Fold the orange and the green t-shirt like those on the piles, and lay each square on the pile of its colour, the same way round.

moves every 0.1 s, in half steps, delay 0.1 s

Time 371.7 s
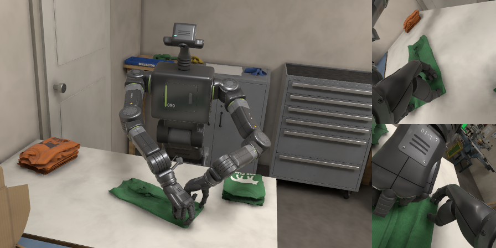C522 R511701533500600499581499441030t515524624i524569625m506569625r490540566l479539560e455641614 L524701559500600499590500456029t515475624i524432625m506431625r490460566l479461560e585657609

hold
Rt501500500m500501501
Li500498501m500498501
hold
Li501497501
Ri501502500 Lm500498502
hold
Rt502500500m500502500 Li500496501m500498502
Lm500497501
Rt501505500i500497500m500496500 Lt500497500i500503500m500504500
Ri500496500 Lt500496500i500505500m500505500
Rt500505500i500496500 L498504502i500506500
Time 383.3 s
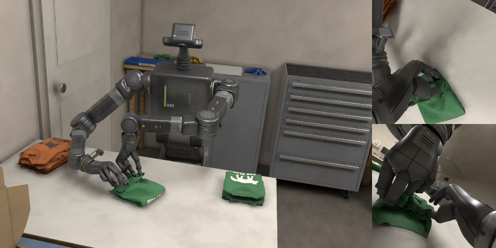C522 R448692570566564461550424459041t515520627i526576629m507576628r490541561l479540556e390673672 L462692595550581470574441466042t515480626i526422629m506424627r490460561l479460556e531636603

Rt500490498r500500502 Lt500508498r500500502
Rt500494498i499504499r500500502 Ll500500502
Rt500494498r500500502l500500502
Rr500500502
Rt500494499
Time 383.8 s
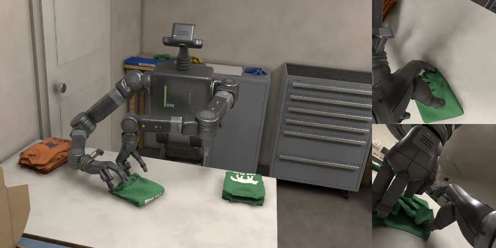C522 R448692570566564461550424459083t515499624i524597625m506597626r490541564l478540558e390673672 L462692595550581470574441466085t515503624i524403626m506403625r490460566l478460559e531636603

Rr500499501l501499501 Ll501501501
Rt500494499
hold
Rt499494499
hold
R502498502500500502500t499494499 L502496502
R500496502503500506500 L502494502502500502500
R500492502505500509500t499494499 L500490502505500505500
R500486502508500513500e475464493 L500486502505500509500
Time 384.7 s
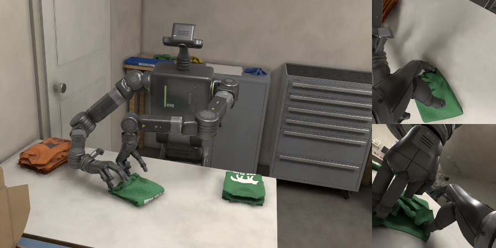C522 R448691571565566462551425459085t515497624i523597625m506597626r490540566l479539560e389672672 L462691595550581470574442466085t515503624i524403626m506403625r490460566l479461560e532636603

R502482502510500517500 L500482502505500511500
R502478502510500519500t500498500 L502482502508500513500e519492492
R502478502510500519500t501503501 L502482502508500513500e521488491
R502480502511500521500t501505501 L502482500508500513500e521488491
R504482502513500521500 L502484500508500513500e521492493
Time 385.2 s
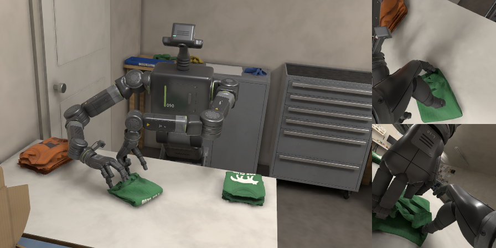C522 R448688571555577468562437453090t514492624i523597625m506597626r490540566l479539560e383662669 L462688595542587475579452462085t515503624i524403626m506403625r490460566l479461560e536635601

R504482500512500519500 L504486502508500515500e523492493
R504484500510500519500 L506486499510500515500e525492493
R506486499511500521500 L506488501510500515500e525496493
R506486499513500521500 L504488500510500515500e524500495
R506484499513500521500 L504486500508500515500
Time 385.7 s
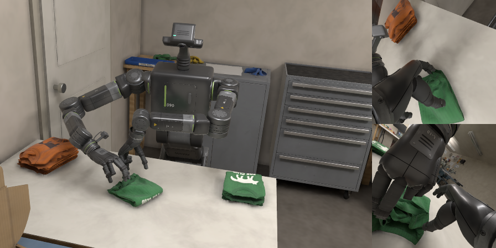C522 R448685571540589477571454447086t515497624i523597625m506597626r490540566l479539560e380651664 L462685595530594482584465459085t515503624i524403626m506403625r490460566l479461560e543633599

R506484499511500521500 L506488499508500515500
R508486499511500521500 L506488501510500515500
R508488499512500519500 L506488499510500515500
R506488499512500519500 L508490497508498515500
R506488497511500521500 L508490499508500515500
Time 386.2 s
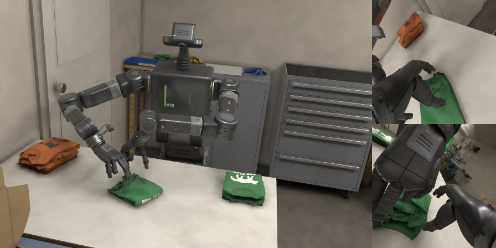C522 R448683571523596487578474443086t515497624i523597625m506597626r490540566l479539560e380644657 L462682595517598490588480457085t515503624i524403626m506403625r490460566l479461560e550635598

R508488497511500521500 L508490499510500515500
R510490497510500519500 L508492497508500513500
R510492499510500517500 L508494497508500513500
R508494499508500515500 L506494499505500511500
R506494499505500511500 L506494499505500507500
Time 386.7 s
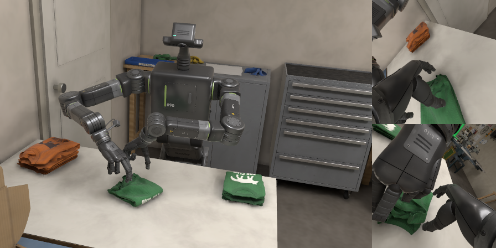C522 R449681570506600497581493441086t515497624i523597625m506597626r490540566l479539560e384639649 L463681594504600498590495456085t515503624i524403626m506403625r490460566l479461560e556640599

R504494500503500508500 L504496502502500504500
hold
L502498502
hold
hold
R506498499t500505500i500495500m500496500 L508498499t500493501i500504500m500505500
